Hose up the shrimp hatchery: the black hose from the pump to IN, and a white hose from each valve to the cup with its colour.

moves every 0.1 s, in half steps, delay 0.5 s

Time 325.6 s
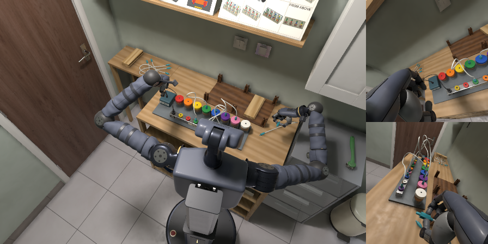C555 R626782450478596484424494565002t518534606i518557608m507546563r490543556l478542551e655774374 L469739471499600500476500403015t517474606i517432608m507456574r490459566l479461560e399731418

R483412483496504501500e506452515
R484412483496506501500e507444512
R485410484496506501500e503444518
R485412484497506503500e501444519
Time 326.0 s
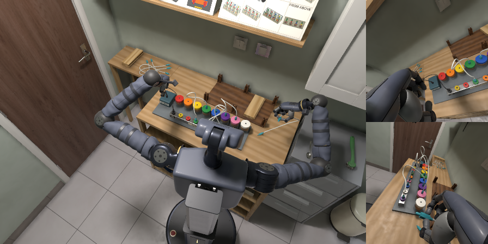C555 R622765446477596483426494567002t518534606i520557608m507546563r490543556l478542551e656768377 L469739471499600500476500403015t517474606i517432608m507456574r490459566l479461560e399731418

R486412486497506503500e503436507
R486412486496506501500e499438513
R484410483496506501500e493434516
R483412483497506503500e491438516
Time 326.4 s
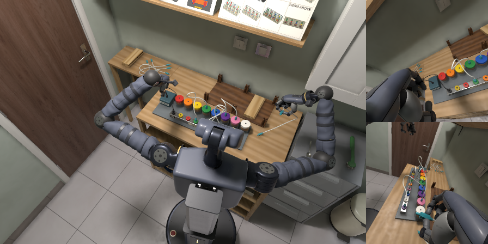C555 R619747442475595481429495570002t518534606i520557608m507546563r490543556l478542551e657757381 L469739471499600500476500403015t517474606i517432608m507456574r490459566l479461560e399731418

R482412481497506503500e491434506
R479414480496506501500e489434504
R477414475496508501500e487436501
R470420469495510504500e487442501
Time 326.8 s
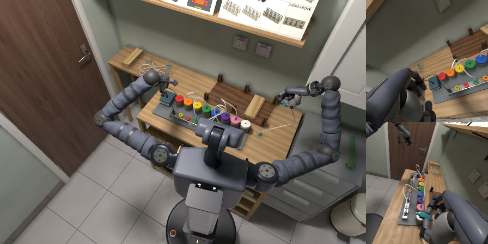C555 R616728439473594480432496573002t518534606i520557608m507546563r490543556l478542551e657744384 L469739471499600500476500403015t517474606i517432608m507456574r490459566l479461560e399731418

R459436458495512504500e493458492
R449456449494512502500e497472488
R445474444494510502500e501482482
R445484444495508504500t502509495i501490494
